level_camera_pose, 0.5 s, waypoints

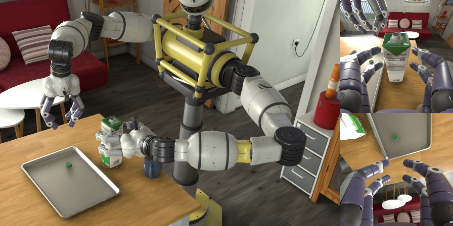R -385 1092 1644, -5 100 5, -91 -2 -41, 44, tips 30 -35 235, 29 35 234, -29 34 235, -29 -34 234. L -150 1115 1582, -63 35 70, 75 0 67, 99, tips 29 62 234, 29 -62 234, -29 -63 234, -29 63 234. Camera 2185, 4 53 85, 100 -8 0
R404773661495600505409498459044t500500500i500500500m500500500r500500500 L463779645437535570575500567099t500500500i500500500m500500500r500500500

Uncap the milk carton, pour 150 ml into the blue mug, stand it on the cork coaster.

Rt500499500i500500501 L475775631438535570575500567100m500499500r500501500
